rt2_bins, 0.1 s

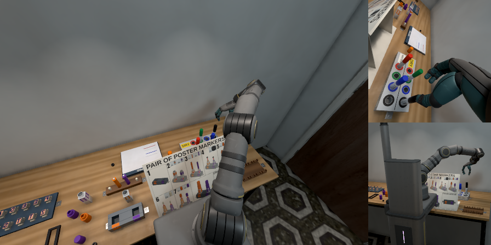R 461 -284 243, 1 1 -100, 47 88 1, 36, tips 12 15 104, 20 63 105, 6 64 105. Base. Camera 16 127 763, 67 -27 -69, -38 -93 0

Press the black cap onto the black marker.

1 128 128 128 128 128 128 141 128 128 128 128 128 128 128 128 128 128 128 128
